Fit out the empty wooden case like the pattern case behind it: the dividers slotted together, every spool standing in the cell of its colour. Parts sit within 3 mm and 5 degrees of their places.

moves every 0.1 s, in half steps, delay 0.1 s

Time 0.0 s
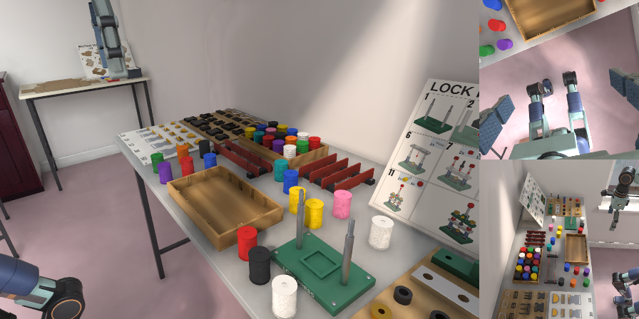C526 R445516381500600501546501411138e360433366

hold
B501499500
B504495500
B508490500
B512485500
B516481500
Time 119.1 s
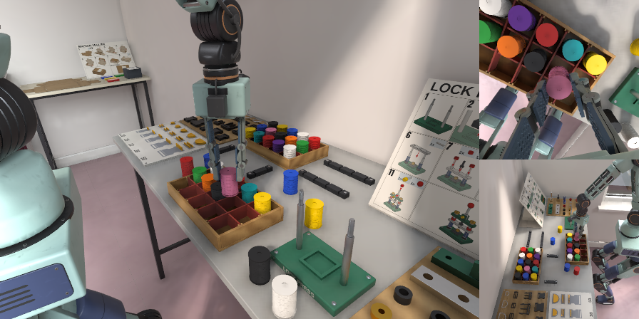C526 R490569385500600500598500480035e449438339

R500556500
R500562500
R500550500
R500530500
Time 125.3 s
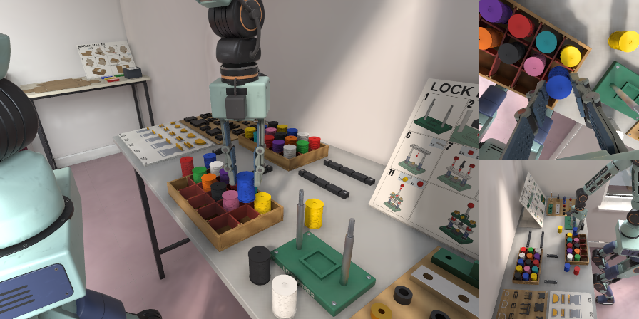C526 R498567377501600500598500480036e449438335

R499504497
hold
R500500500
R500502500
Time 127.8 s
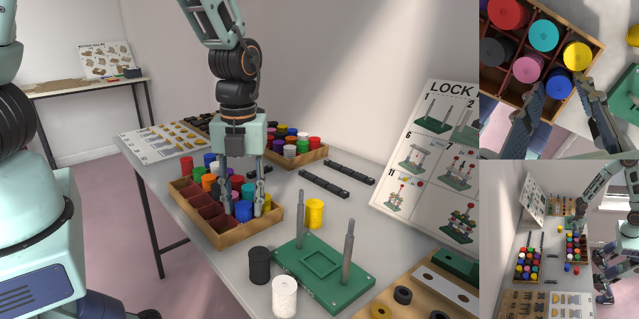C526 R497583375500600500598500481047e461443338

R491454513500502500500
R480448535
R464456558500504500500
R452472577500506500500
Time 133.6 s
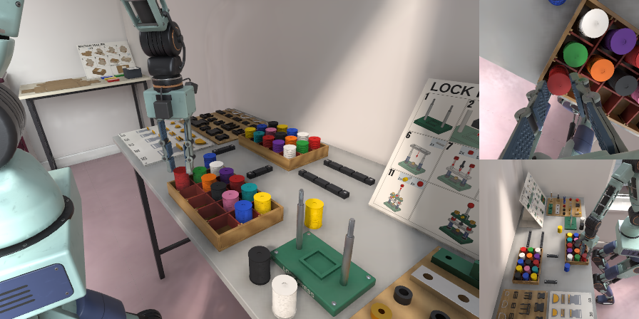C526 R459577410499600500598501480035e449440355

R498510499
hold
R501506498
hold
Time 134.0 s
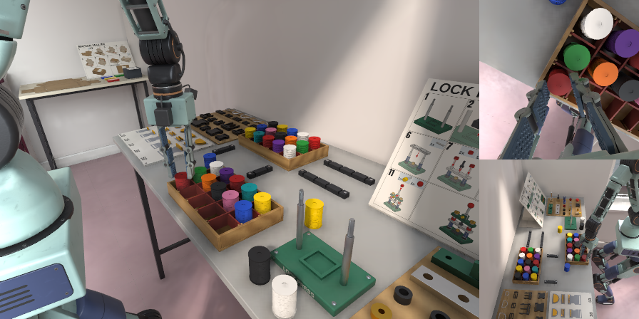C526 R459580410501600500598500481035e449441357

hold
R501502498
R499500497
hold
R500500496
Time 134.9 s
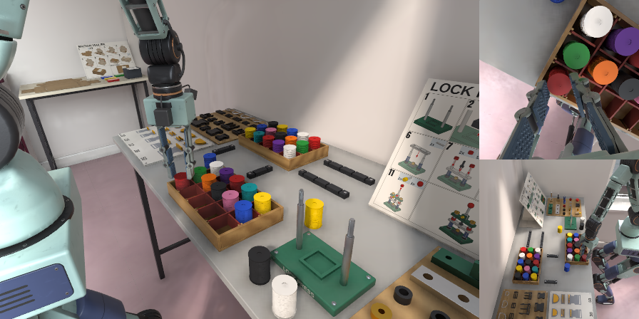C526 R459580410500600500598500481035e449441356

hold
R500502500500500500512
hold
hold
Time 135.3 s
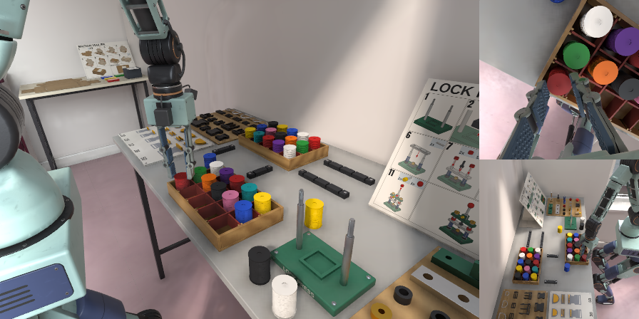C526 R459580410500600500598500481040e449441356

hold
R500492500
R500476500
R506466492
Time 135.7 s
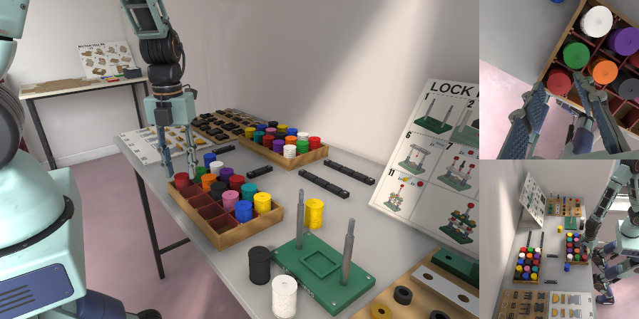C526 R459579410500600500598500481048e449441356

R515470474
R529478452
R544488431
R553492417500500500509
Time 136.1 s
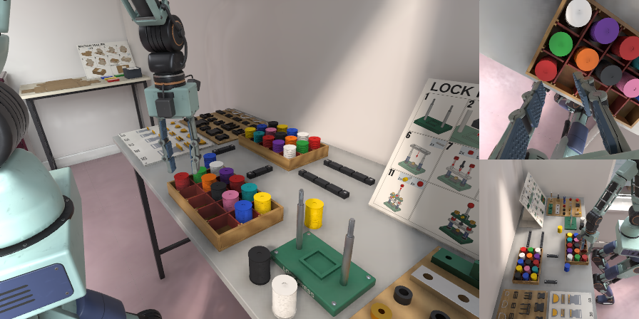C526 R464573402500600500598500481048e444437349

R557496410
R556498407
R555500409
R555500409
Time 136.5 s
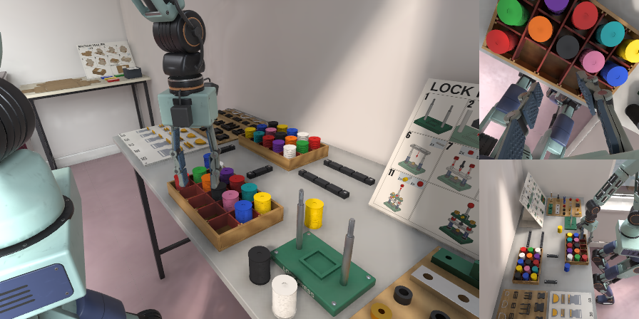C526 R476572383500600501598500481057e440435341

R555500409
R555500409
R555500409
R556500407497502501500
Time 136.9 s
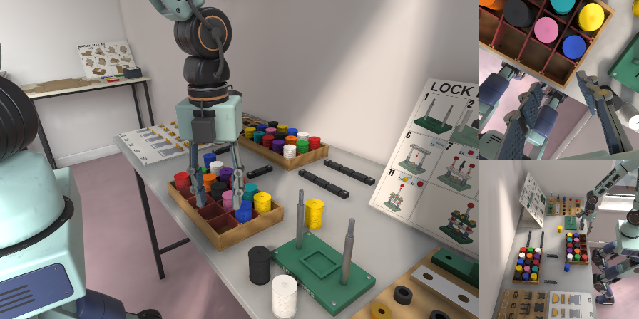C526 R488572364500600501598500481057e440435335

R557500410e523508467
R558502408e527508464
R556502407
R553504413
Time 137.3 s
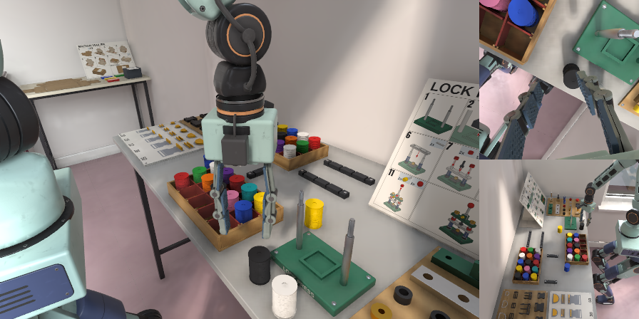C526 R500572344499600501598501480057e445436328

R551510418
R542514434
R527516455
R514514478
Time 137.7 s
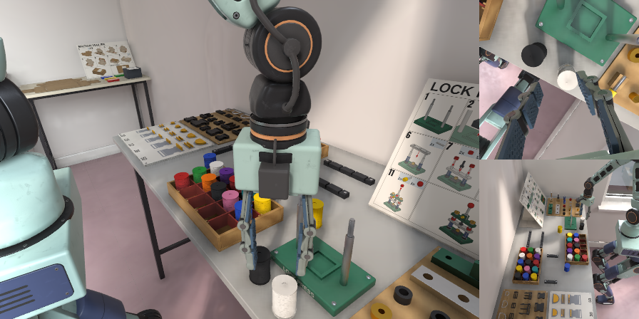C526 R510575328499600501598501480057e452439321

hold
hold
hold
hold
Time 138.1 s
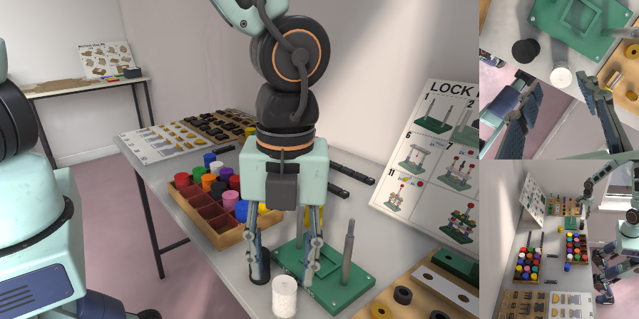C526 R511576326499600500598501480057e454440320

R504510502
R506520501
R506530501498498499500
R502536501
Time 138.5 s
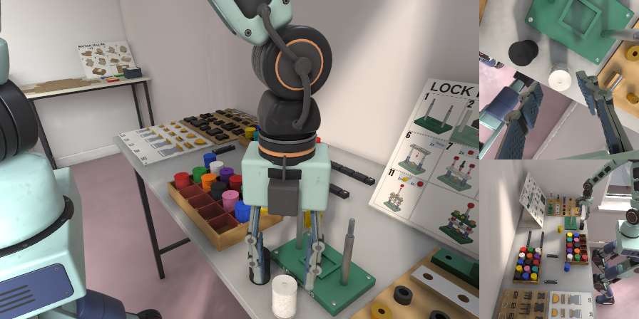C526 R512579326499600500598501480057e456441319

R499530502
R500518500
R500508500
hold
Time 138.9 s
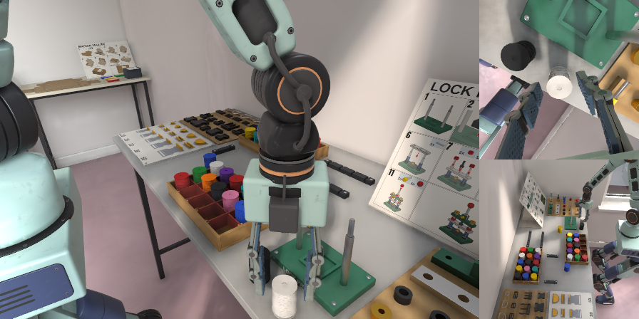C526 R512584326500600499598500481057e461444319

hold
R500500500500500500475
hold
hold
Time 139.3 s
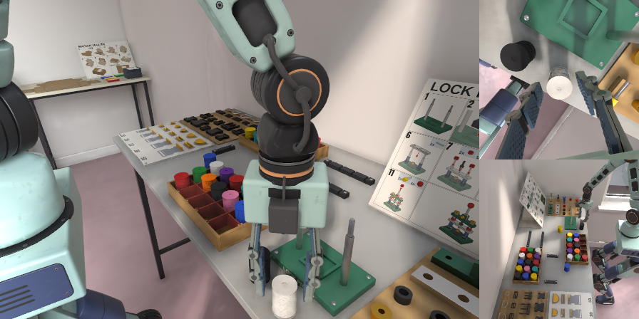C526 R512584326500600499598500481051e461444319

hold
hold
hold
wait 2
R500482500
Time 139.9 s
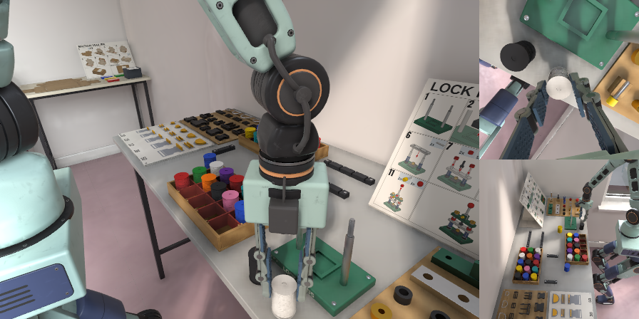C526 R512584326500600499598500481036e461444319

R501460503
R495436515
R488424532
R476432560
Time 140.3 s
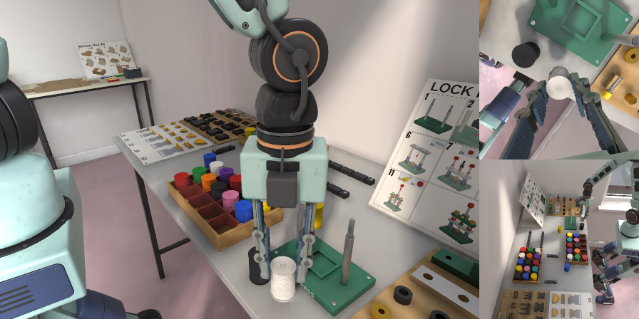C526 R511574329500600499598500481036e455441321

R467452582502500501500
R461476595
R457492597
R455500598
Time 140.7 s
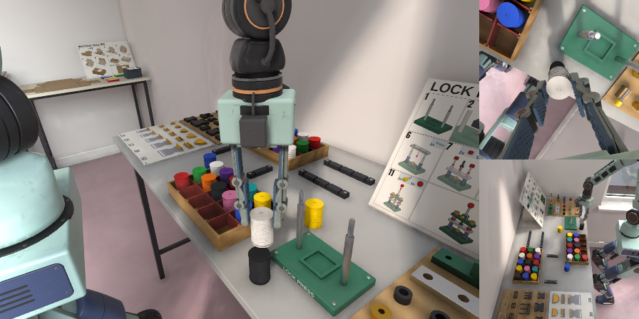C526 R504565346500600499598499481036e443436329

R451500596
R447500594
R444500593
R440500591
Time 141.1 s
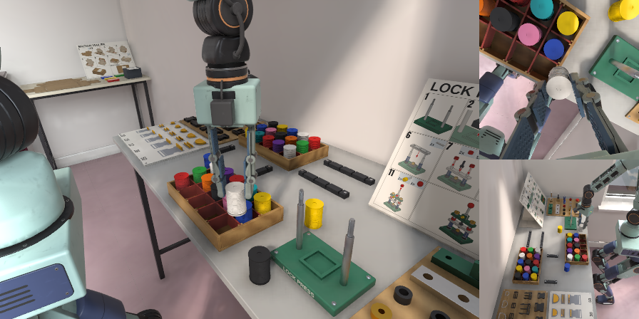C526 R493565367500600499598500481036e439435334

R436500586
R431500584
R429502583
R433504578
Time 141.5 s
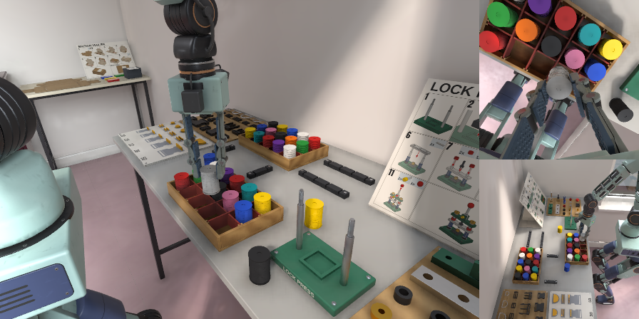C526 R479565385501600499598499481036e436434339

R440508570e519506516
R454514551
R473516531
R488510514
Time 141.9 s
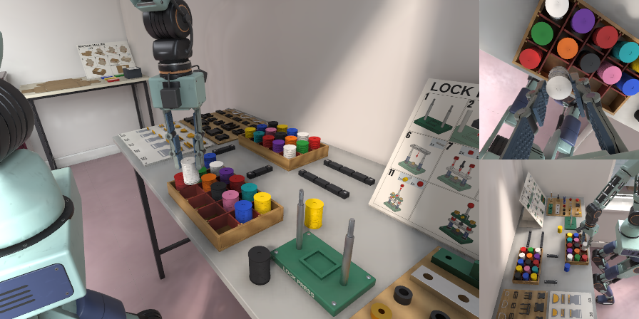C526 R467568398500600499598499481036e439435343

hold
R501500498502502501500
hold
R500500500500500500500
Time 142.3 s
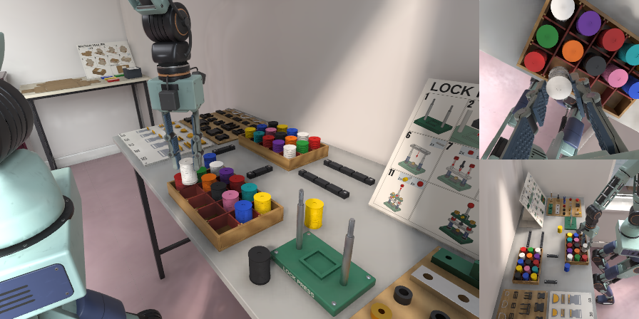C526 R466568399500600500598500480036e441436344

R500502500
R500518500
R500536500
R500554500
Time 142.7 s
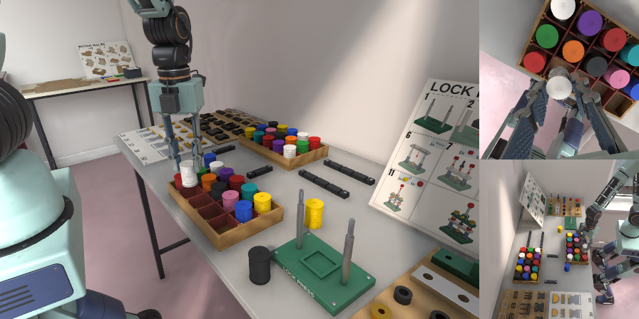C526 R466571399500600500598500480036e442436344

R498562499500498500500
R498550499
R500532500
R500514500
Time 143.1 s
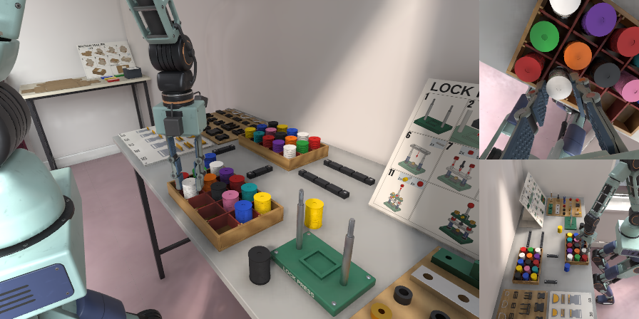C526 R466582399499600500598500481036e452441350

hold
hold
R500500500
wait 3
R500500500500500500511
hold
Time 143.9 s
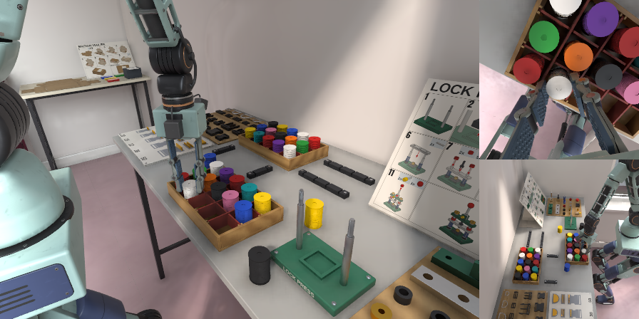C526 R466583399500600500598500481036e453441351

hold
hold
R500494500
R500476500
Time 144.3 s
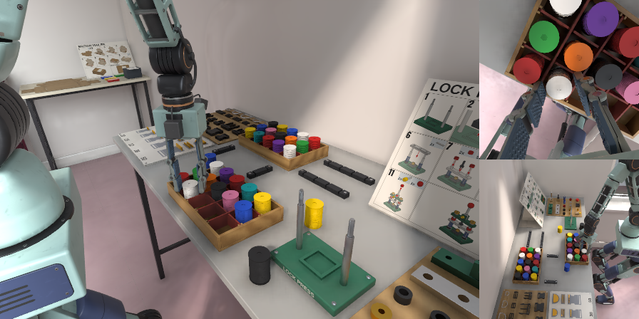C526 R466583399500600500598500481047e453441351

R503458508500500500509
R507446530
R510448559500498500500
R515464586500496500500
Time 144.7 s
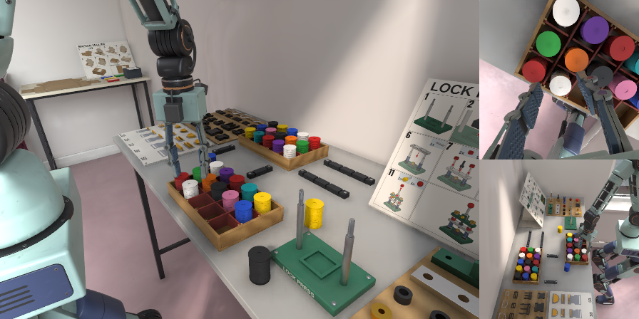C526 R467574404500600500598500481056e448439348

R517482603500494500500
R521496609500494500500
R520506607500494500500
R518516601
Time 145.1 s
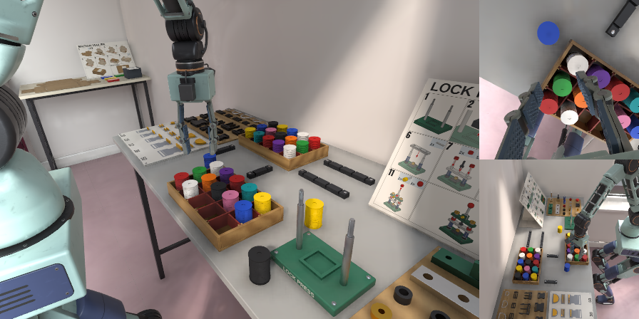C526 R471570425500600499599500485056e455444357

R513524585501496498500
R509528554
R505524525
R503512508
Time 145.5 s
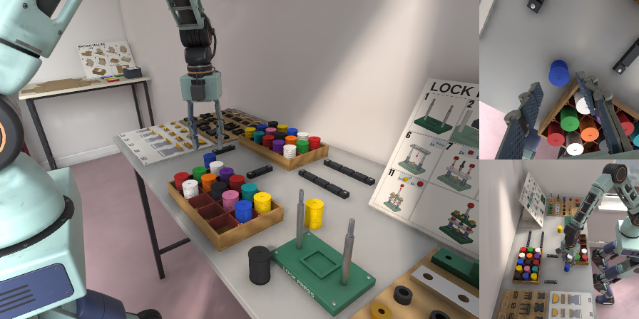C526 R473575441500600499599500488056e463454370

hold
R498500499502500501500
hold
hold
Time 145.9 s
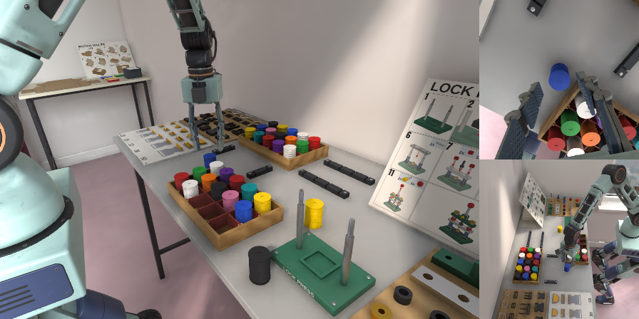C526 R473576441500600500599500488056e463455371

R501510498
R499520497
R499532497
R500536500
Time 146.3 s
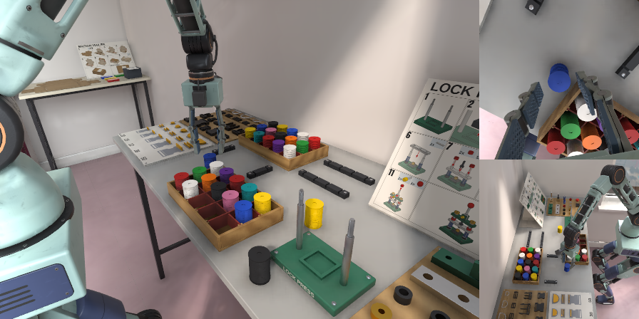C526 R473579441499600500599501488056e464455372

R500530500
R501518498
R501508498
hold
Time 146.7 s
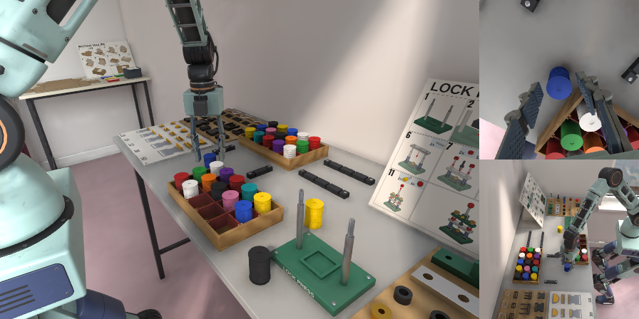C526 R474584441500600500599500488056e466458374

hold
R500500500500500500475
hold
hold
hold
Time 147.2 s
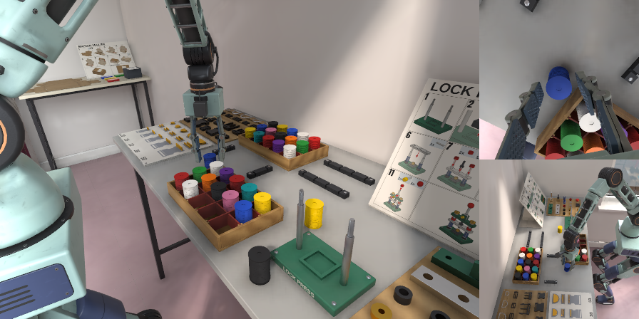C526 R474585441500600500599500488050e466458375

hold
hold
hold
hold
R500480500
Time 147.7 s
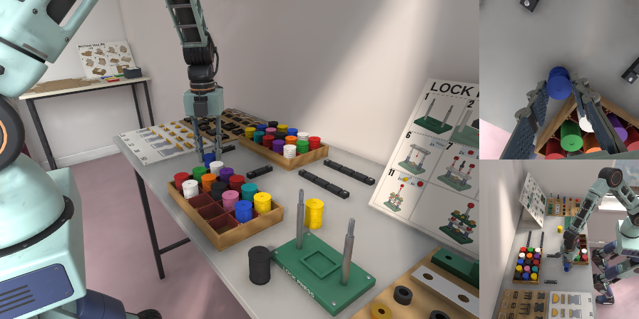C526 R474585441500600500599500488035e466458375

R499458497
R499432484
R500420464500502500500e475454443
R501424436500504500500
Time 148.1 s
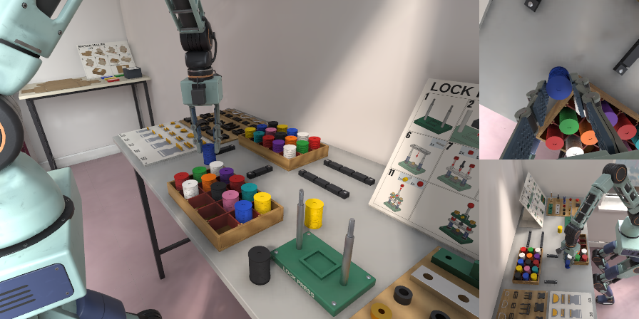C526 R473574438500600500599500487035e463454370

R500444412500504500500
R498466398499504502500
R500482390497504501500
R500496390497506501500
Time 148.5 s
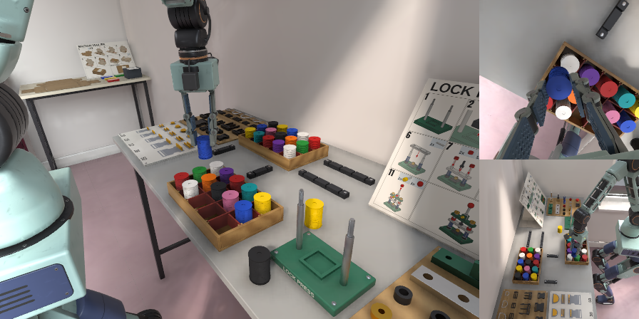C526 R473563419500600501599500484035e453442354

R500502390
R500510394497504501500
R500516403
R498522434
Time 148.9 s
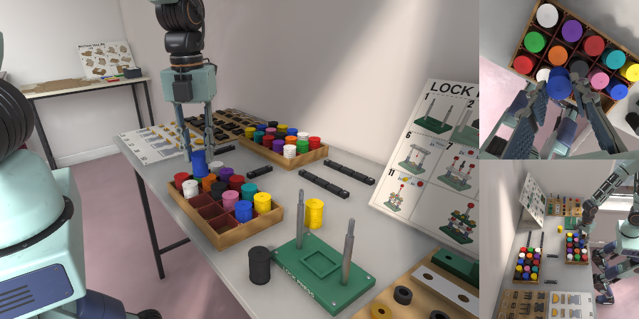C526 R473565396500600500598500481035e440436342

R498524463
R500516487
R500506496500502500500
hold
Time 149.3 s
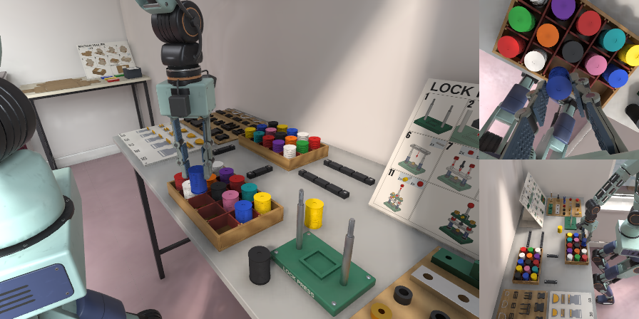C526 R473569389500600500598500481035e438435340

hold
R502516501
R500536500
R500556500
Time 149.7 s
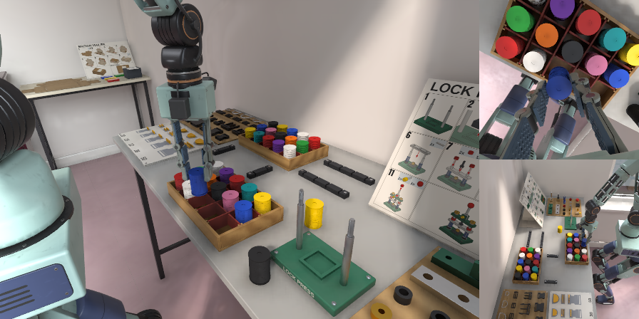C526 R473571389500600500598500480035e439435341

R497564501
R497552501
R498530499
R500512500
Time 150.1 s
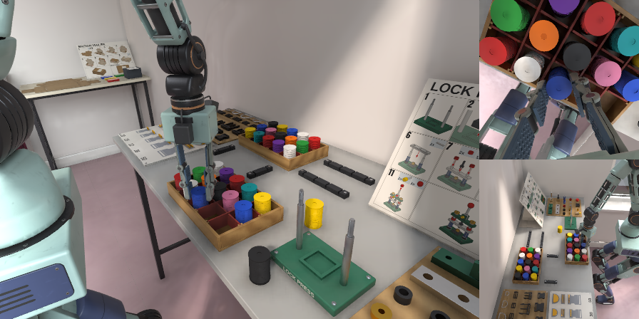C526 R473583389500600500598500480035e451439345

hold
hold
R500500500500500500512
hold
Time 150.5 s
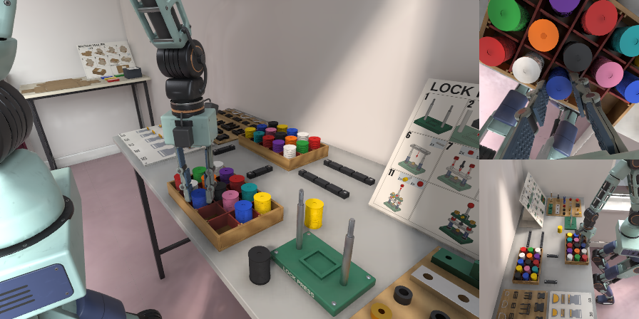C526 R473583389500600500598500480035e452440346

hold
hold
R500498500
R500482500
R503464499500500500509
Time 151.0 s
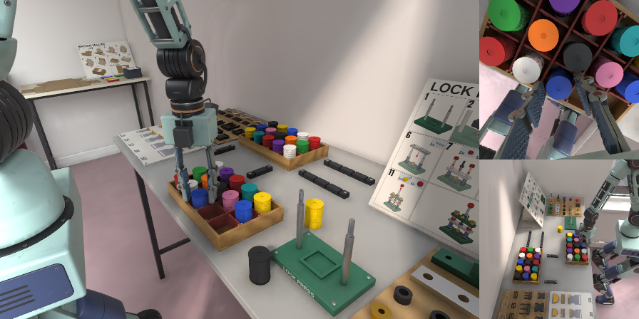C526 R473583389500600500598500480047e452440346

R513448497
R527446496
R556458488
R585476483
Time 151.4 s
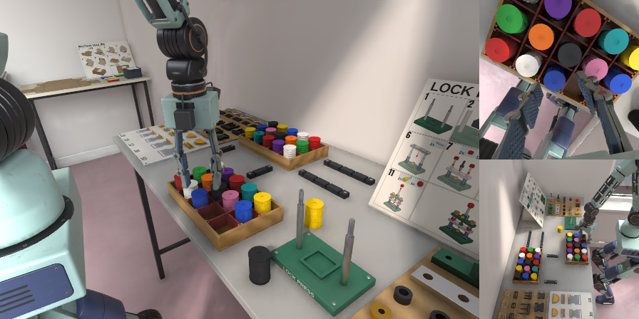C526 R476573388500600500598500480056e444436341

R603490478
R606498477e563522483
R607500476
R610500477
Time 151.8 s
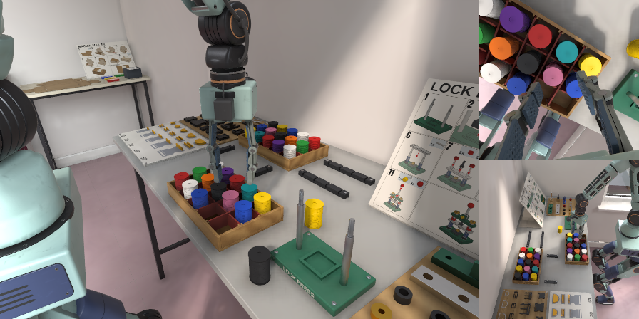C526 R496570384499600500598501480056e453439338

R607502478
R607504478
R600512479
R588520482
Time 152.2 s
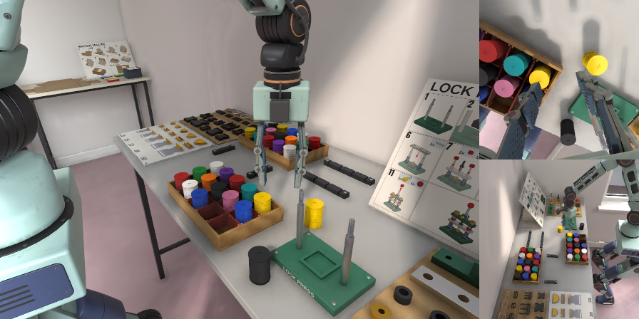C526 R520570379499600500598501480056e467447335

R560526488
R530528495
R509518500
hold
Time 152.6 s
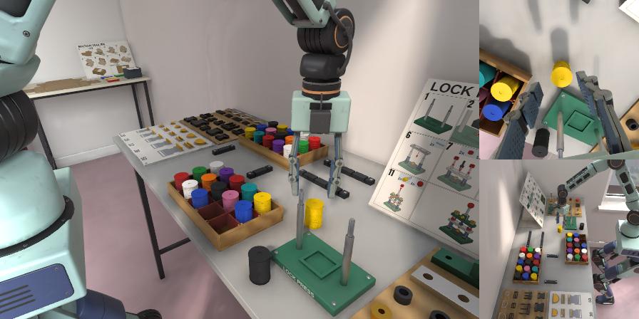C526 R533575377499600500598501480056e477454334

hold
hold
R502518501
R503536499
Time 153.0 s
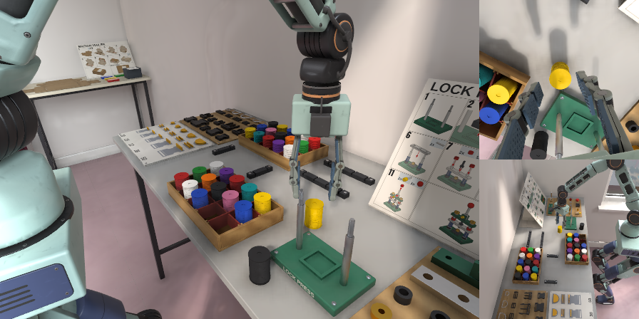C526 R533576377500600500598500480056e477454335

R503542499
R500534500
R499518502
hold
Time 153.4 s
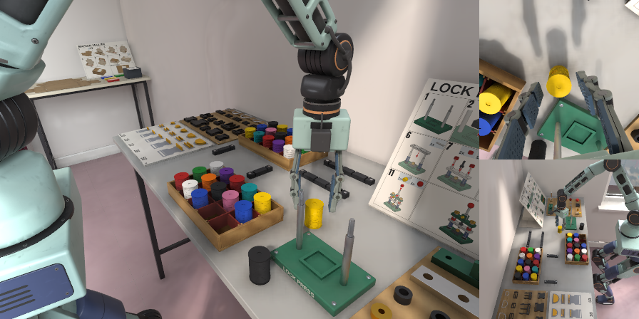C526 R534584377500600500598500480056e481457336

hold
R501500498500500500475
hold
hold
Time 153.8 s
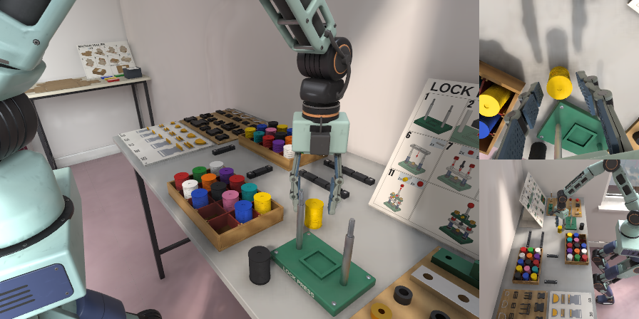C526 R534584376500600500598500480054e481458336

hold
hold
hold
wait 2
R499482502
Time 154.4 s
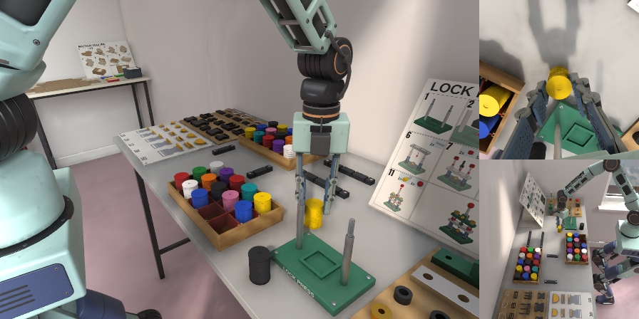C526 R534584376500600500598500480036e481458336

R496460500
R479438501
R459426502
R428434504
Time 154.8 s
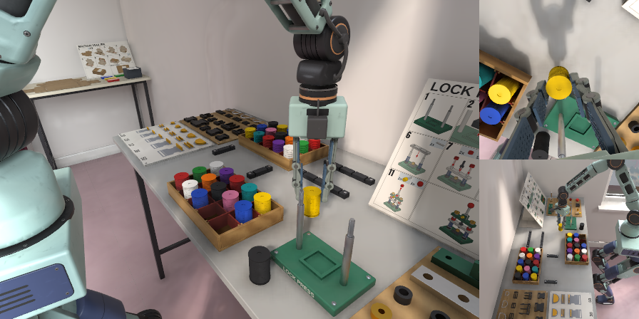C526 R531575377500600500598500480036e477453335

R409454503
R397474504
R394488505
R390496505
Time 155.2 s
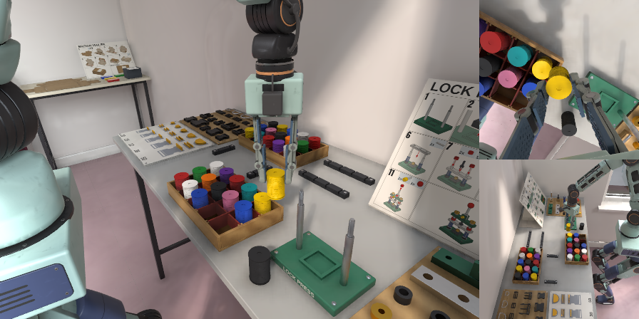C526 R511566377501600500598500480036e460442334

R392500506
R396504506
R406508504
R432512501
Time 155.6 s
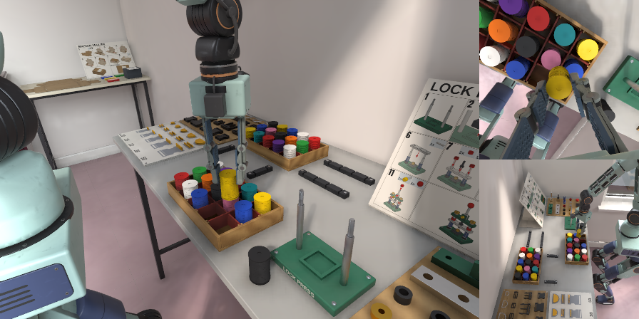C526 R488566378501600500598499480036e443436336

R459514502
R481510502
hold
hold
